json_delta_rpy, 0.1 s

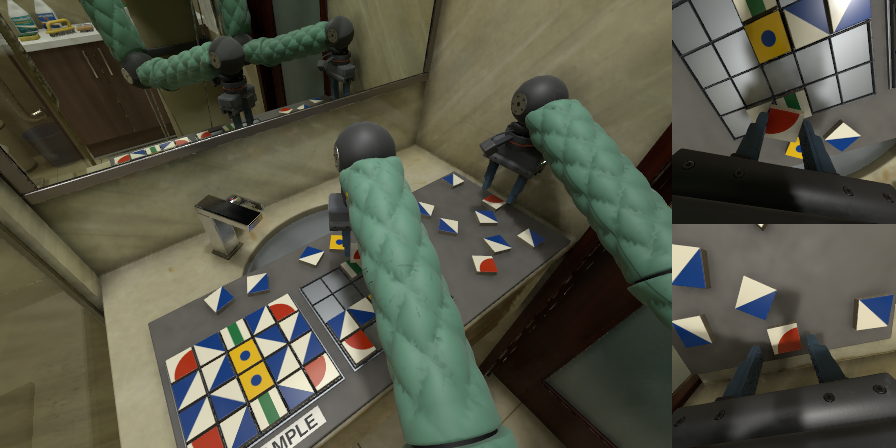R 586 -375 58, 0 0 -100, 100 2 0, 54. L 617 0 67, 0 0 -100, 54 84 0, 39. Camera 316 236 510, 61 -37 -70, -54 -84 -3

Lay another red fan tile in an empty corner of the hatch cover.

{"left": {"position": {"x": -1.6, "y": 22.9, "z": -0.9}, "rotation": {"roll": -0.4, "pitch": 0.1, "yaw": 7.2}, "grip": 0.32}}
